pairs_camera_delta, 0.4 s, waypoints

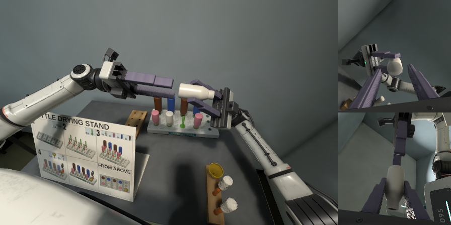R 68 -54 318, -76 -30 -58, -20 95 -23, 39. L 1 -64 332, 98 17 -14, -10 -25 -96, 62. Base. Head 20 44. Camera 561, 0 -72 -70

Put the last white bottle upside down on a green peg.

R: position x=+0 y=+0 z=+0 rotation rx=+0.0 ry=-0.1 rz=-0.1 grip=-10 | L: position x=+50 y=+8 z=-7 rotation rx=-0.5 ry=+0.0 rz=+0.1 | base forward=+0 left=+0 turn_left=+0.0 | head pan=-0.1 tilt=+0.0
